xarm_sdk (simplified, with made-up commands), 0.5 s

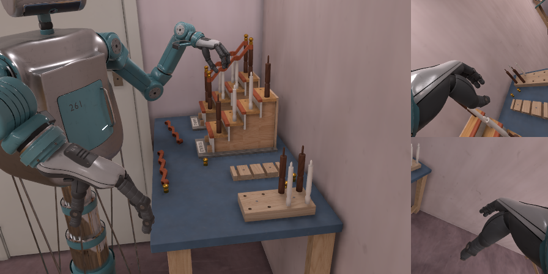R 548 -459 1258, 5 2 -100, 96 26 6, 96, tips 15 -12 123, 21 106 124, 4 106 125. L 387 460 1264, 45 -13 -88, -85 23 -47, 31, tips 15 -24 124, 24 -70 125, 7 -70 125. Base. Camera 863 -806 1597, -36 83 -42, 92 38 -4
right.set_servo_cartesian([547.8, -459.4, 1257.5, 176.6, -0.6, 104.9])
right.set_gripper_position(850)
right.move_thumb(15.0, -12.0, 123.1)
right.move_index(21.2, 105.6, 124.3)
right.move_middle(4.0, 106.3, 125.3)
left.set_servo_cartesian([386.6, 460.4, 1264.3, -151.8, -0.7, -105.3])
left.set_gripper_position(275)
left.move_thumb(14.7, -23.9, 124.4)
left.move_index(23.8, -69.7, 124.9)
left.move_middle(6.6, -70.2, 125.0)
base.move(0.0, 0.0, 0.0)

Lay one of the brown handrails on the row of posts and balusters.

right.set_servo_cartesian([547.8, -459.4, 1257.4, 176.6, -0.6, 104.9])
left.set_servo_cartesian([386.8, 460.9, 1264.5, -151.9, -0.7, -105.3])
left.set_gripper_position(273)
left.move_thumb(14.8, -23.6, 124.4)
left.move_index(24.3, -69.1, 124.9)
left.move_middle(6.5, -70.3, 125.0)
base.move(0.0, 0.0, 2.6)
